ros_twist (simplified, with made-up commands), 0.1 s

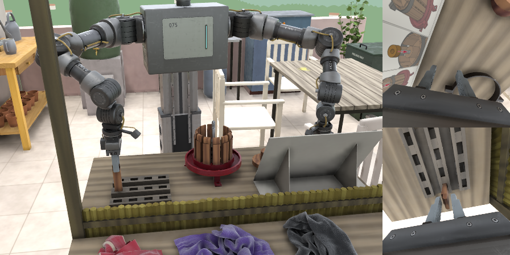R 458 -351 132, 0 0 -100, 99 -12 0, 24. L 455 480 50, 0 0 -100, -99 -12 0, 48. Base. Camera 1662 -349 802, -89 21 -41, 23 97 -2

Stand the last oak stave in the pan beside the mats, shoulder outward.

right_twist: {linear: {x: 0.000, y: 0.000, z: 0.000}, angular: {x: 0.00, y: 0.00, z: 0.00}}
right_gripper: {position: 0.000}
left_twist: {linear: {x: 0.000, y: 0.000, z: 0.000}, angular: {x: 0.00, y: 0.00, z: 0.00}}
left_gripper: {position: 0.048}
cmd_vel: {linear: {x: 0.000, y: 0.000}, angular: {z: 0.00}}
